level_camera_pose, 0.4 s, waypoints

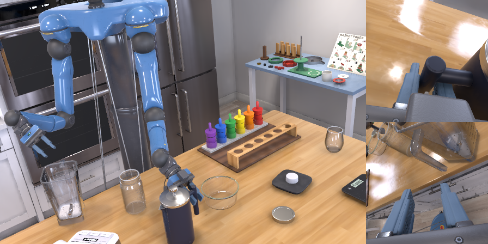R -688 821 1501, 69 61 -39, -72 51 -48, 40. L -48 916 1189, 58 44 -68, -74 -6 -67, 24. Base. Camera 1049, -5 44 89, 99 11 0
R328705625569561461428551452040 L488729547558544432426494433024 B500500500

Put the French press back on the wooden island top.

R328705625569561462428551452040 L488729547558544431426492433000
